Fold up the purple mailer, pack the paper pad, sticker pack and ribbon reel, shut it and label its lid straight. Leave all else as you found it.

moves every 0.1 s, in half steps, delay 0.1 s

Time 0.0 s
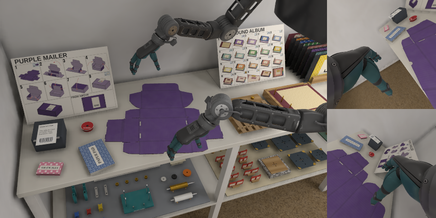C541 R485673517500600500404500471096t515488623i521606624m504606625r487607622e581647573 L525692415500600499595500531096t515512623i521394624m504394625r487393622e638643407

hold
R500496500 L500496500
R500484500e500484500 L500484500e500484500
R500468500e500466500 L500468500e500466500
R498454500e500454500 L500454498e500454500
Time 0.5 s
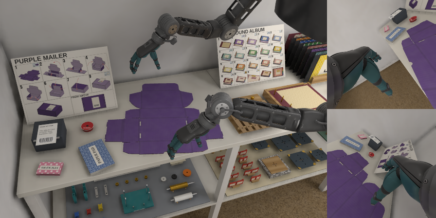C541 R485671517500600500404500471096t515488623i521606624m504606625r487607622e580646573 L525689415500600499595500531096t515512623i521394624m504394625r487393622e638642407

R500446500e498454500 L500446500e500454498
R500446500e498456500 L500448500e500456498
R500454500e500458500 L500454500e500458500
R500460500e500458500 L500458500e500458500
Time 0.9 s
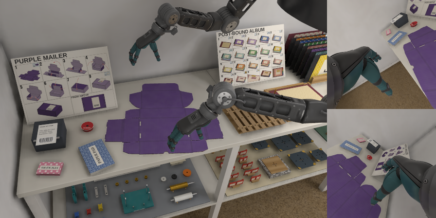C541 R484660517500600500404500471096t515488623i521606624m504606625r487607622e580636574 L525678415500600499595501531096t515512623i521394624m504394625r487393622e638632407

R500460500e500458500 L500460500e500458500
R500458500e500458500 L500458500e500458500
R500458500e500458500 L500460500e500458500
R500466500e502458500 L500466500e500458502
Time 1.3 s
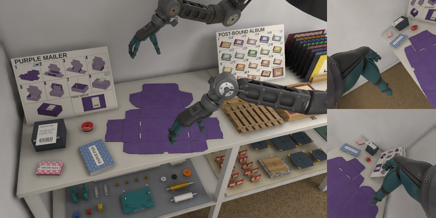C541 R484650517500600500404500471096t515488623i521606624m504606625r487607622e580625573 L525668415500600499595501531096t515512623i521394624m504394625r487393622e638621407

R500478500e504466499 L500478500e500466502
hold
hold
hold
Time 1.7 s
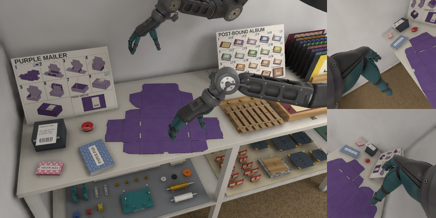C541 R485648517500600500404500471096t515488623i521606624m504606625r487607622e581621573 L525666415500600499595500531096t515512623i521394624m504394625r487393622e638617407

hold
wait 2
Ri498500500m500487500r500495501
Ri496500500m500461491r500472499
Ri495500500m501443468r501440477
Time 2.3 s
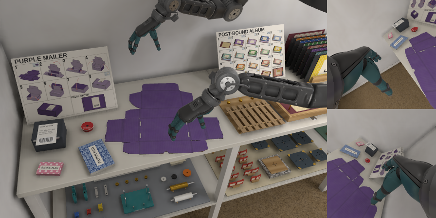C541 R484648517500600500404500471096t515488623i520606624m504599625r487603622e581621573 L525666415500600499595501531096t515512623i521394624m504394625r487393622e638617407

Rm502453454r502441452
Ri498500500m502477460r505467451
Rr502492467
Rm501499493
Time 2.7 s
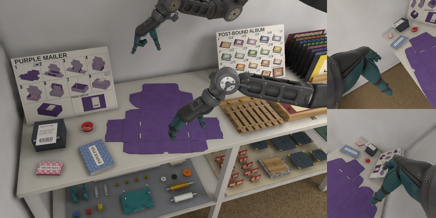C541 R484648517500600500404500471071t515488623i516604624m506544578r490540574e581621573 L525666415500600499595501531096t515512623i521394624m504394625r487393622e638617407

Rm500500498r500500495
Rr500500498
Li499500500m500513500r500505501
Li496500500m500539491r500528499
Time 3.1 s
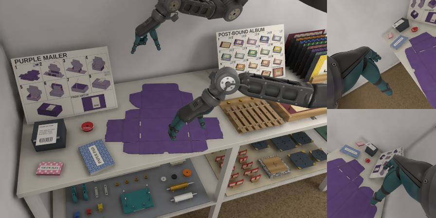C541 R484648517500600500404500471072t515488623i516605624m506544575r490540566e581621573 L525666415500600499595501531096t515512623i521394624m504394625r487393622e638617407

Li495500500m501556468r501560478
Li495500500m502547454r502559452
Lm502523460r504534447
Lm501506479r502509470
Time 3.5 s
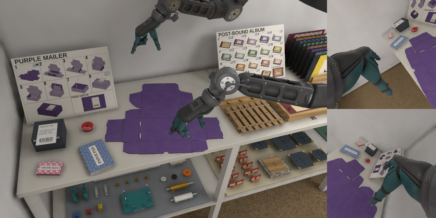C541 R484648517500600500404500471072t515488623i516605624m506544575r490540566e581621573 L525666415500600499595501531072t515512623i516395624m505454588r490458588e638617407

Lr500501491
Lm500500498r500500496
Lm500500499
hold
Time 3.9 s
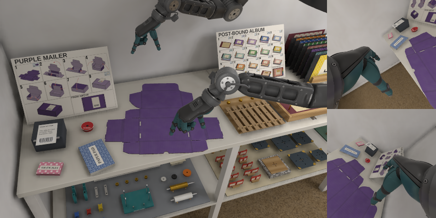C541 R484648517500600500404500471072t515488623i516605624m506544575r490540566e581621573 L525666415500600499595501531072t515512623i515395624m506456575r490461569e638617407

Rt500501500i500499500 Lt500499501i500502501
R525510503t500512501i500489501 L524508513t500488501i500517499
R562528508t500512501i500488501 L563520534
R591544514t500513499i499485495 L596532549t500486501i500513495
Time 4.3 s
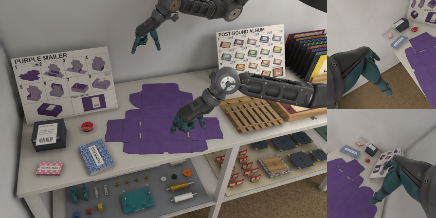C541 R488649517500600500404500471062t515494624i516598625m506544575r490540566e586623576 L528666416499600499595501531061t515507624i515406625m506456574r490460566e644618407

R595544515t500511494i500486488 L601534555i501513483
R591542514t500513486i500486483 L596530553t500497497i501511485
R593544513t501511485i501491488 L596530553t500494493i500503492
R593544513t500504491i501497494 L598532553t500490485i500501497
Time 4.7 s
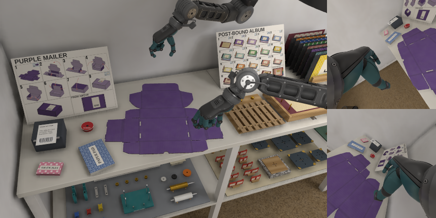C541 R507658520500600500404500471035t515511615i515579611m506544575r490540566e603627583 L549673427499600499595501531041t515496624i516423609m506456574r490460566e662620409

R593542513t500501497i500501500 L598532553t500489484
R593542513t500505498i500497499m500500498r500500499 L596532553t500492493i500502499e576488512
R593544513t500504497i500499499m500500499r500499500 L596532553t500494502i501509498m500500498r500500498
R593544513t500504499i501496498r500500499 L598532553t500500499i500501500m500500499r500499500
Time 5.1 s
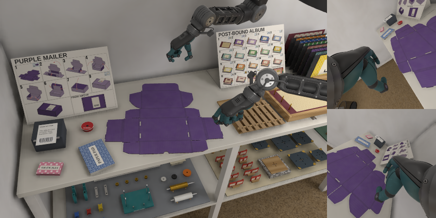C541 R525666523500600500404500471031t516515609i516577608m506544574r490540566e617628589 L567679437499600499595501531029t516484609i516423608m506456574r490460566e675619411

R593544513t500499500i500501500m500500501r500500501 L598532553t501496496i501505498m500500498r500500499
R593544513t500499500 L598530551t500501495i499496501m500500501r500500501
R593542513 L596530553e566476523
R593542513t500500499 L572524540t500502499
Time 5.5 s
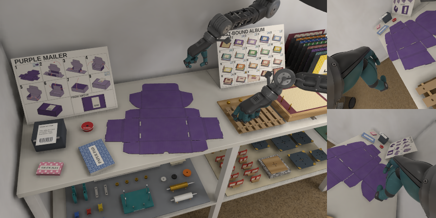C541 R544675525500600500404500471027t516517607i516576607m506544574r490540566e634624594 L588685448499600499595501531023t516480607i517428607m506456573r490460565e691615416

R593542513 L533512518
R591544514 L505502503
R591544514
R570532508498500498500
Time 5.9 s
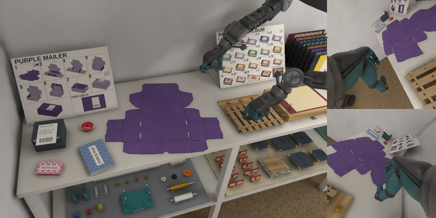C541 R566685529500600500404500470028t516517607i516576607m506544574r490540567e654615599 L597688453499600499595501531027t516482607i516424608m506456574r490460566e697612418

R533514503
R504502501500500500500
hold
hold
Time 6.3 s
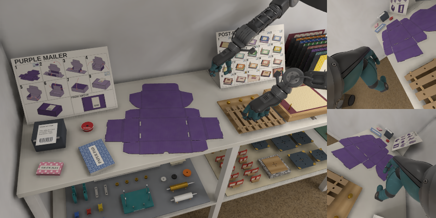C541 R573688529500600500404500470028t516517607i516576607m506544574r490540567e657613599 L597688453499600499595501531027t516482607i516424608m506456574r490460566e697612418

B501500498
B502500494
R498500500 B505500488
B508500482
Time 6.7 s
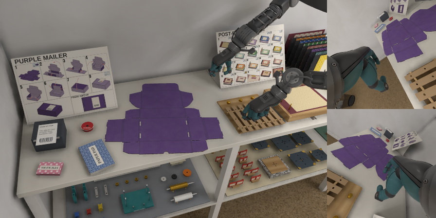C541 R573688530500600500404500471028t516517607i516576607m506544574r490540567e658613599 L596688453499600499595501530027t516482607i516424608m506456574r490460566e696612418

B511500475
B513500469
B516501463
B519502458
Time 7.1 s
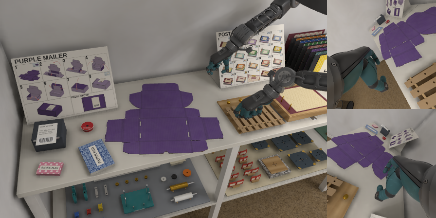C541 R570688534500600500402500479028t516517607i516576607m506544574r490540567e660613595 L587688456499600499598501522027t516482607i516424608m506456574r490460566e681613412

B522502452
L500500500502500499500 B526503447
B529505442
B532507438
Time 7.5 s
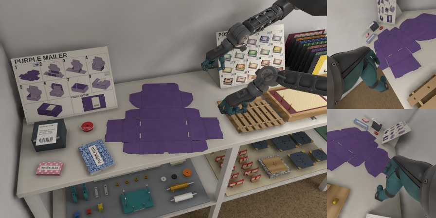C541 R565688541501600500400500491028t516517607i516576607m506544574r490540567e663613591 L573689461499600499600501510027t516482607i516424608m506456574r490460566e663612406

B535509433
B538512429
B540515426
B542518423
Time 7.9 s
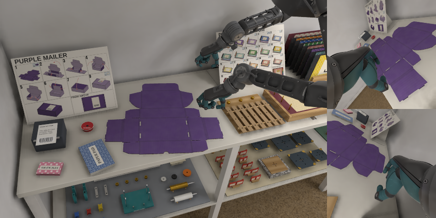C541 R559688549500600500401500511028t516517607i516576607m506544574r490540567e664613579 L551688469499600500600501490027t516482607i516424608m506456574r490460566e629612397

B543522419
B544525417
B545529415
B544533414
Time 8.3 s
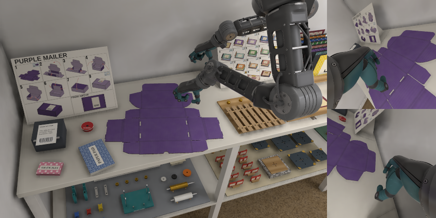C541 R551688556500600499407500536028t516517607i516576607m506544574r490540567e660613555 L523688481499600500594501465027t516482607i516424608m506456574r490460566e573612391

B543537413
B541539412
B538542412
B535544412
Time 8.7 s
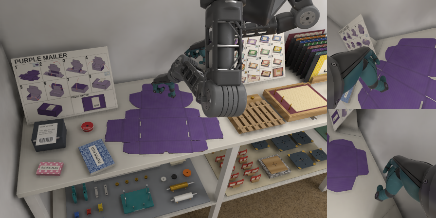C541 R546688559500600499417500556028t516517607i516576607m506544574r490540567e653613536 L501688492499600500583501445027t516482607i516424608m506456574r490460566e536612392

B532546413
B528547414
B524547415
B521546417
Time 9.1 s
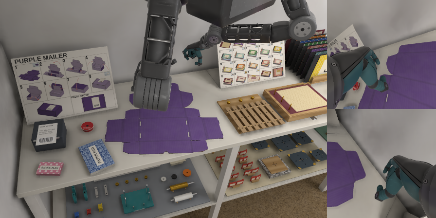C541 R542688556500600499437501577028t516517607i516576607m506544574r490540567e636613501 L480688506499600500564501423027t516482607i516424608m506456574r490460566e480612401

B517545420
B513543424
B509541427
B507538430
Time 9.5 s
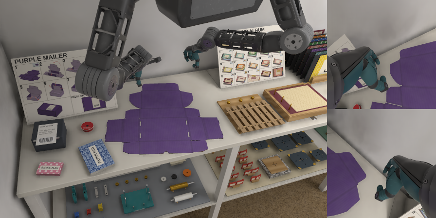C541 R541688552500600499454501589028t516517607i516576607m506544574r490540567e624613481 L470688515499600500547501412027t516482607i516424608m506456574r490460566e453612410

B505535434
B502531438
B500528443
B500525448
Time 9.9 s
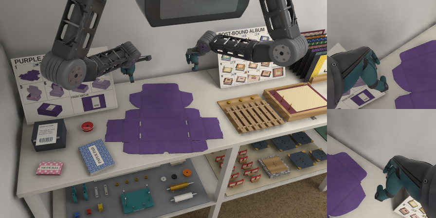C541 R541688545500600499472500596028t516517607i516576607m506544574r490540567e609613459 L464688522499600500529501404027t516482607i516424608m506456574r490460566e427612423

B499522454
B498518459
B498515465
B498512470
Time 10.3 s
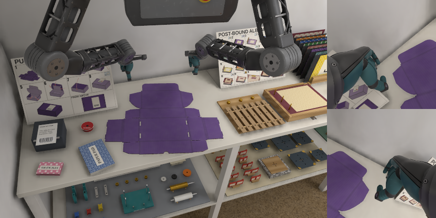C541 R542688538500600499487501599028t516517607i516576607m506544574r490540567e595613442 L463688527500600500514500401027t516482607i516424608m506456574r490460566e410612436

B498510476
B499507483
B499505489
hold
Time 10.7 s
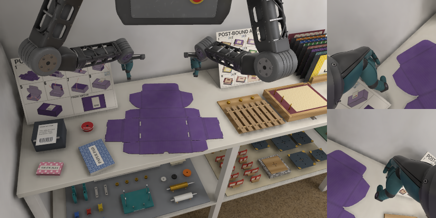C541 R543688535500600500493500600028t516517607i516576607m506544574r490540567e591613437 L463688529500600500508501400027t516482607i516424608m506456574r490460566e406612440

hold
hold
hold
L500500500
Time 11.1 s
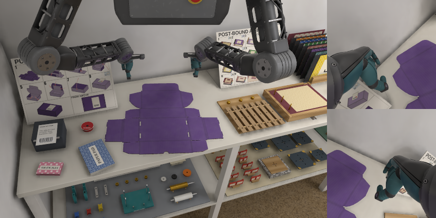C541 R543688534500600500494500600028t516517607i516576607m506544574r490540567e590613436 L463688529500600501507501400027t516482607i516424608m506456574r490460566e405612440

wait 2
E501501
E517511
E544528
E574548
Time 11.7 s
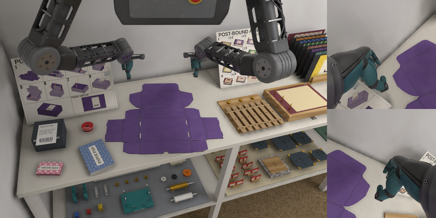C541 R543688534500600500494500600028t516517607i516576607m506544574r490540567e590613436 L463688529500600501507501400027t516482607i516424608m506456574r490460566e405612440

E591558
E586555
E559538
hold
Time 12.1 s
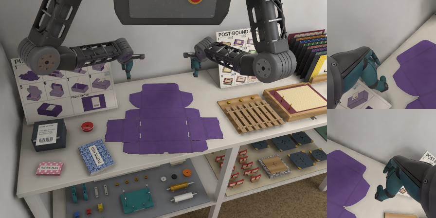C541 R543688534500600500494500600028t516517607i516576607m506544574r490540567e590613436 L463688529500600501507501400027t516482607i516424608m506456574r490460566e405612440

hold
hold
hold
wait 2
R470526522496492500500 L528526496500514500500
